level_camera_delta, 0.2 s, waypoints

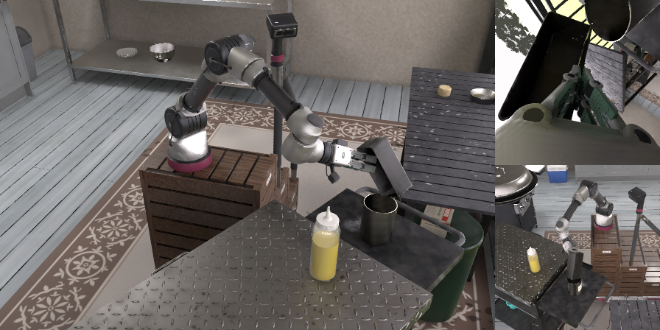R 356 833 1244, 91 37 17, -36 53 77, 3. Camera 1948, -1 56 83, 100 2 0

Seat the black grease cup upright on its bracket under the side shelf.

R516500513483495522498
